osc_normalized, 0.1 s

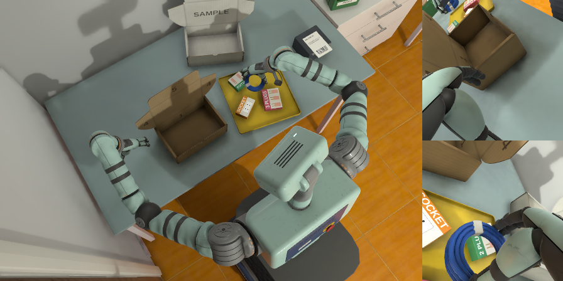R 569 -258 874, 0 0 -100, 76 65 0, 79, tips 13 -11 103, 18 80 105, 4 80 105. L 572 320 897, -7 17 -98, -7 98 18, 81, tips 13 27 93, 18 -106 94, 4 -105 95. Base. Camera 23 306 2256, 29 -18 -94, -58 -82 -2

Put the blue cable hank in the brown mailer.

[-0.030, 0.148, 0.021, 0.002, -0.006, -0.009, -0.59, 0.000, 0.000, 0.000, 0.000, 0.000, 0.000, 0.000, 0.000, 0.000, 0.000, 0.000, 0.000, 0.000, 0.000, 0.000, -1.00, 0.000, 0.000, 0.000, 0.000, 0.000, 0.000, 0.000, 0.000, 0.000, 0.000, 0.000, 0.000]
